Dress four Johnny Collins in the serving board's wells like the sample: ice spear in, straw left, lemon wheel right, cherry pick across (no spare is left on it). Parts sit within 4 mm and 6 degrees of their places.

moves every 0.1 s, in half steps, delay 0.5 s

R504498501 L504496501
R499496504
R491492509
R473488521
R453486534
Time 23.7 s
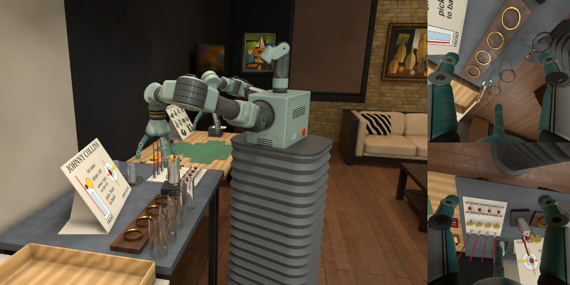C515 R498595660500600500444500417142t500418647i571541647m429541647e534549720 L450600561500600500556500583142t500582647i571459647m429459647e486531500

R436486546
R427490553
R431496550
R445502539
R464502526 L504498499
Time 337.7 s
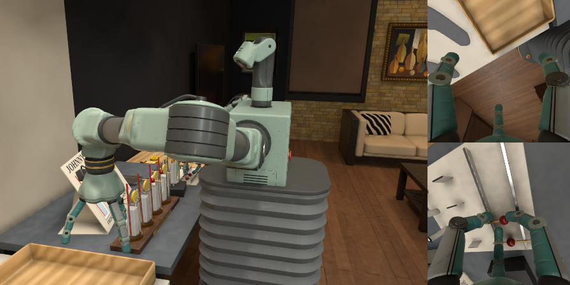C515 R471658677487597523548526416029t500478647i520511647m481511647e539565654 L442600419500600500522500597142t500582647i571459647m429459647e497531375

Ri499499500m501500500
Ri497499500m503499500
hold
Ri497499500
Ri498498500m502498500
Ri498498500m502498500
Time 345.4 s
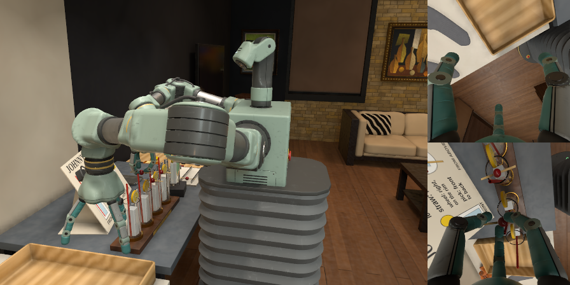C515 R435609544487597522548526416023t500478647i516510649m485510649e465542597 L442600418500600500522500597142t500582647i571459647m429459647e497531375

R506532501
R504520502
R504512502
hold
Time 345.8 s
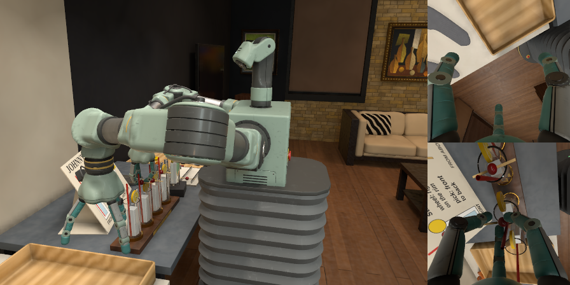C515 R435618544487597523547526416023t500478647i516510649m485510649e463549597 L442600418500600500522500597142t500582647i571459647m429459647e497531375

hold
hold
hold
Ri498500499m502500499
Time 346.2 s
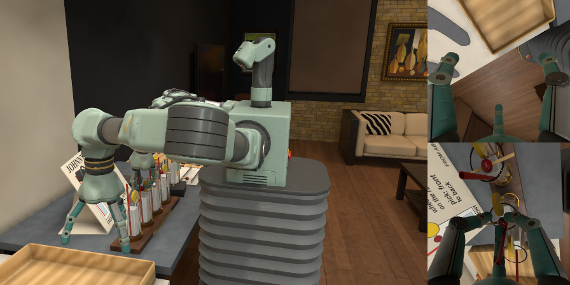C515 R436623544487597522548526416023t500478647i516510649m485510649e463552597 L442600418500600500522500597142t500582647i571459647m429459647e497531375

R502496500i499500500m501500500
Rt500498500i501501500m499501500
Rt500497500i503502500m497502500
R502488500t500496500i503502500m496502500
R502478502t500499500
R502458502t500503500i502501500
R504438502i502501499m496502499
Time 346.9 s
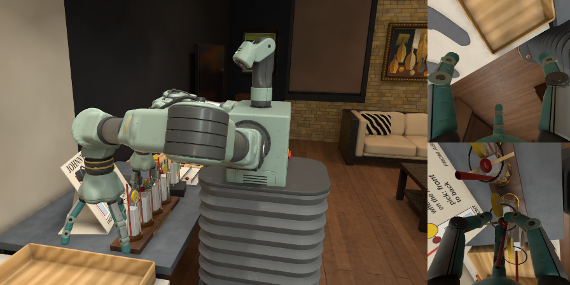C515 R436623544487597522547526416024t500478647i516510649m485510650e463552597 L442600418500600500522500597142t500582647i571459647m429459647e497531375

R504412502i501500498m498500498
R505394507i500499498m499499498
R509388523m501499498
R514396546m501499499
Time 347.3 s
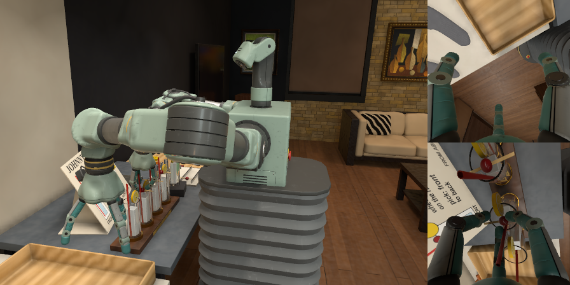C515 R436622544487597522547526416031t500475647i519512649m481512650e463551597 L442600418500600500522500597142t500582647i571459647m429459647e497531375

R524422580i499500500
R532448611
R537470636
R542480648
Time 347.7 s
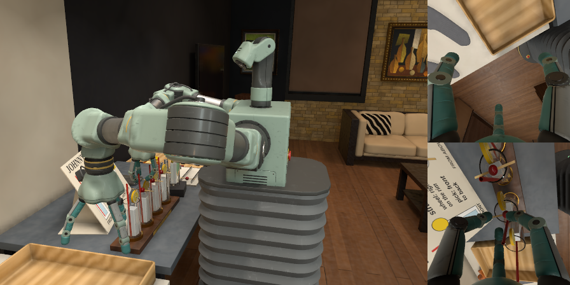C515 R436610544487597522547526416030t500478647i520511647m480512648e465541598 L442600418500600500522500597142t500582647i571459647m429459647e497531375

R543486655
R545486655
R545488655
R545488655
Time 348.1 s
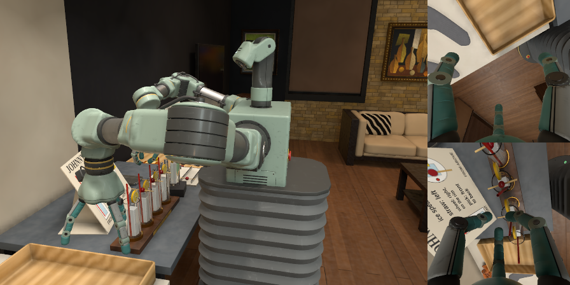C515 R439598555487597522547526416029t500478647i519511647m480511647e474535610 L442600418500600500522500597142t500582647i571459647m429459647e497531375

R545488655
R543488655
R543488655
R545490655
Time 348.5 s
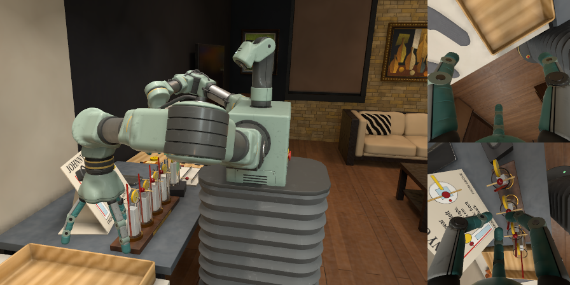C515 R445596578487597522547526416029t500478647i519511647m480511647e490534628 L442600419500600500522500597142t500582647i571459647m429459647e497531375

R545490655
R545492655
R543494655
R543500653
